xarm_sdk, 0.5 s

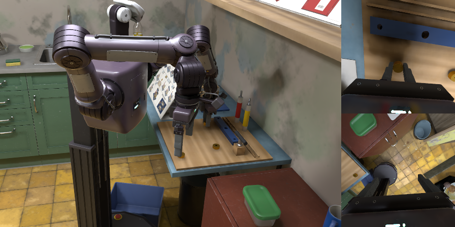R 405 -313 344, 0 0 -100, 0 -100 0, 110. L 358 372 46, 0 0 -100, 58 -82 0, 27. Base. Camera 586 -1090 842, -25 85 -46, 95 30 5
right.set_servo_cartesian([405.4, -313.0, 343.6, -179.9, 0.1, 0.0])
right.set_gripper_position(850)
left.set_servo_cartesian([358.1, 371.5, 46.2, -179.9, -0.1, 35.3])
left.set_gripper_position(208)
base.move(0.0, 0.0, 0.0)

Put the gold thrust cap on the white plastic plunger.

right.set_servo_cartesian([405.3, -313.3, 343.4, -180.0, 0.0, 0.0])
left.set_servo_cartesian([348.7, 455.1, 94.8, -179.8, -0.2, 35.8])
left.set_gripper_position(123)
